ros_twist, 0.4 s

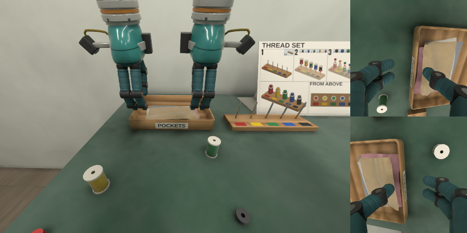R 475 -34 144, 21 2 -98, -98 -5 -21, 44, tips 0 -31 146, 12 30 147, -12 30 147. L 470 104 143, 21 0 -98, 98 5 21, 43, tips 0 31 146, 12 -30 147, -12 -30 147. Base. Head 3 32. Camera 198 5 258, 85 5 -53, 5 -100 0

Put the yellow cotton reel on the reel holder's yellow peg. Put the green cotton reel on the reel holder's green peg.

right_twist: {linear: {x: -0.010, y: -0.008, z: -0.007}, angular: {x: 0.00, y: 0.04, z: -0.02}}
right_gripper: {position: 0.046}
right_thumb: {thumb_x: 0.000, thumb_y: 0.000, thumb_z: 0.000}
right_index: {index_x: 0.000, index_y: 0.000, index_z: 0.000}
right_middle: {middle_x: 0.000, middle_y: 0.000, middle_z: 0.000}
left_twist: {linear: {x: -0.031, y: 0.014, z: -0.008}, angular: {x: 0.00, y: 0.04, z: 0.00}}
left_gripper: {position: 0.045}
left_thumb: {thumb_x: 0.000, thumb_y: 0.000, thumb_z: 0.000}
left_index: {index_x: 0.000, index_y: 0.000, index_z: 0.000}
left_middle: {middle_x: 0.000, middle_y: 0.000, middle_z: 0.000}
cmd_vel: {linear: {x: 0.000, y: 0.000}, angular: {z: 0.000}}
head: {pan: 0.00, tilt: 0.00}
